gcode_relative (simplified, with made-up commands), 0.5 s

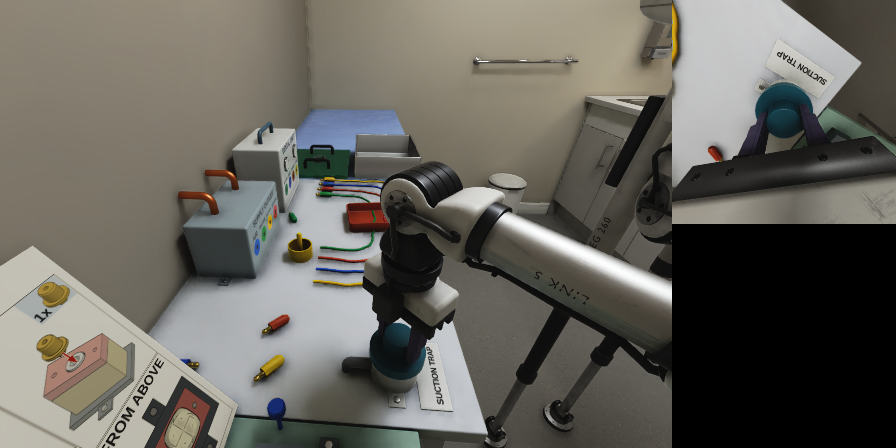R 654 -20 74, 0 0 -100, -42 91 0, 42. Camera 805 233 438, -20 -83 -52, -97 24 -1

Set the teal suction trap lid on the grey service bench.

G91 G1 X0.2 Y-0.1 Z1.3 A0.0 B0.0 C29.2 S30.6
